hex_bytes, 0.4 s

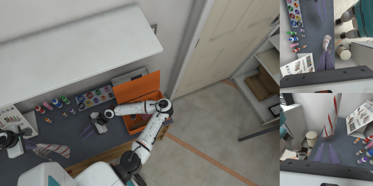R -347 1124 208, -69 58 -43, -52 1 85, 20. L -521 914 125, 0 100 0, 46 1 -89, 2. Base. Camera 1281, 0 91 40, 100 1 0

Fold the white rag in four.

80A7FC80E7FC80C7FAD848037F98007EF7F97DAFA0800800800
